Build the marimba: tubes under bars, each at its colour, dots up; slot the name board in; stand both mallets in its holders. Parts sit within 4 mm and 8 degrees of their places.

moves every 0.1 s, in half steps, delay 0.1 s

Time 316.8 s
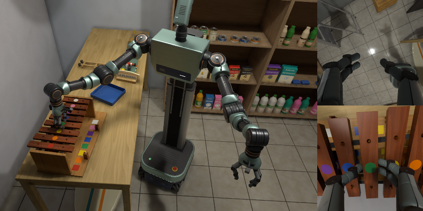C542 R377765495500600499489499401035t500474645i512526647m488526646e430719554 L607739396501598479413511548045t500532645i512469646m488469646e609716481

R501496503
R503484504499500502500
R504470502t500499500
R502456501t500498500m500499500
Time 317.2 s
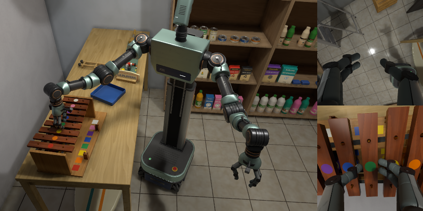C542 R377764495500600499489499401036t500474645i512527647m488527646e430719554 L607739396501598479413511548045t500532645i512469646m488469646e609716481

R502444496t500504500i500496500m500496500
R504442493i500495500
R504444488i500495500m500496500
R503456490t500504500i500495500m500496500
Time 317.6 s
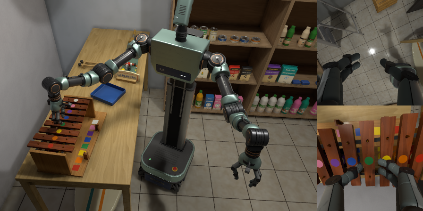C542 R377753494499600499489499401032t500476645i512524647m488525646e430714552 L607739396501598479413511548045t500532645i512469646m488469646e609716481

R503472495m500496500
Rt500501500i500499500m500499500
R501494503t500506498i500495499m500496499
Rt500501500i500499500m500499500
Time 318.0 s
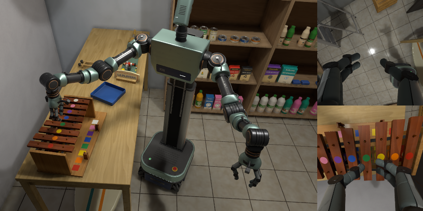C542 R378747492499600499489499401024t500479645i512520647m488521646e430708550 L607739396501598479413511548045t500532645i512469646m488469646e609716481

Rt500505499i500495499m500496499
Rt500498501i500501500m500501501
Rm500500501 B497500494
Rt500497501 B491499482
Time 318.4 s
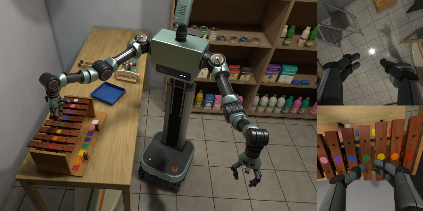C542 R377747492499600499489499401019t500482645i512517646m488519646e430708550 L607739396501598479413511548045t500532645i512469646m488469646e609716481

B484499469
B478499457
B472498446
B468498438
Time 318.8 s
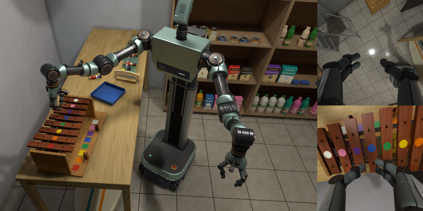C542 R370747517499600500478499402022t500480645i512519646m488520647e429708566 L588739398498598479419511557045t500532645i512469646m488469646e602717482

R503498506 B466498432
B463499425
B463499425
B463499426
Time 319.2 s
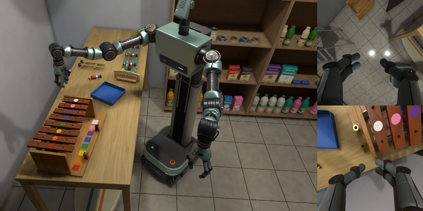C542 R363747571499600499458499409022t500480645i512519646m488519647e431708605 L552739408494598479433511573045t500532645i512469646m488469646e583717487

B463499426
B466499433
B469498438
B473498446
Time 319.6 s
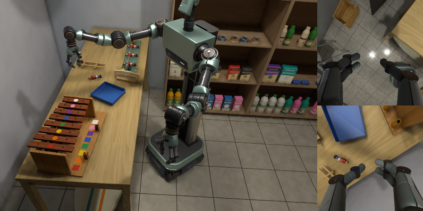C542 R369747625499600499440499420022t500480645i512519646m488519647e442708644 L518739426490598481450512586045t500532645i512469646m488469646e565716496

B479499458
B485499469
B492499482
hold
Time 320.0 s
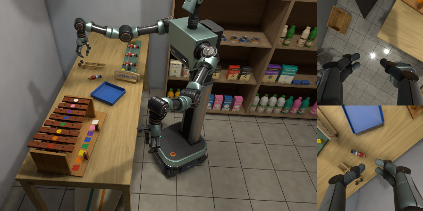C542 R377747654499600499431499428022t500480645i512519646m488519647e453708667 L502739439488598482460512591045t500532645i512469646m488469646e554716504

hold
hold
hold
hold
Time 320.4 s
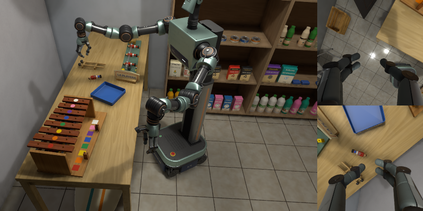C542 R376747654499600500430499428022t500480645i512519646m488519647e454708668 L500739438488598483460511591045t500532645i512469646m488469646e554716505

hold
hold
hold
hold
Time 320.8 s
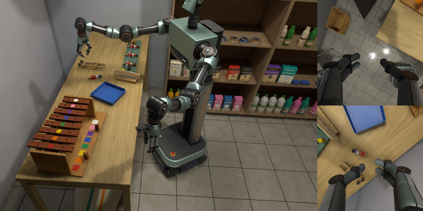C542 R377747654499600500430499428022t500480645i512519646m488519647e454708668 L501739439488598482460511591045t500532645i512469646m488469646e554716504

hold
R511510508497498501500
R521528516496494500500
R532550524490490502500
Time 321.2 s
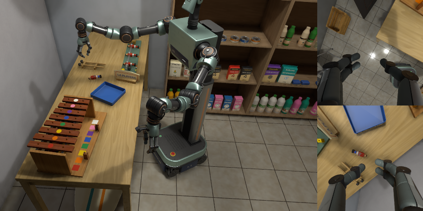C542 R378749655499600499431498427022t500480645i512519646m488519647e454710669 L501739438488598483460511591045t500532645i512469646m488469646e554716504

R545566531486486504500
R562574537488482505500
R575568538490478506500
R593560538495476504500
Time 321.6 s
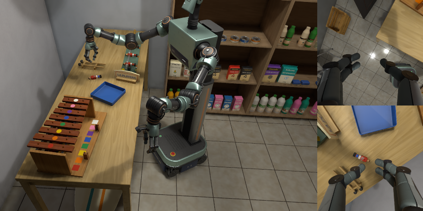C542 R388763661496599490440490420022t500480645i512519646m488519647e462730682 L501739439488598483460511591045t500532645i512469646m488469646e554716504

R605554538499474502500
R612550537502472501500
R613544535504472500500
R606538534507474499500
